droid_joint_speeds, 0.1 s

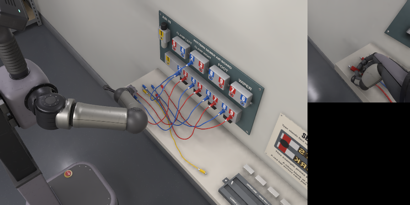R joints 78 42 63 110 20 31 -75, 447 18 2, -10 41 -91, 97 25 1, 1, tips 15 29 89, 15 48 91, 5 37 58, -9 34 52. Torso joints 774. Base. Camera -62 -953 1269, 36 52 -77, 80 -60 -4

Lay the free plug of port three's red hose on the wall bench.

[0.27, 0.03, -0.07, 0.11, 0.27, 0.01, -0.09, 1.00, 0.000, 0.000, 0.000, 0.000, 0.000, 0.000, 0.000, 0.000, 0.000, 0.000, 0.000, 0.000, 0.000, 0.000, 0.000, 0.00]
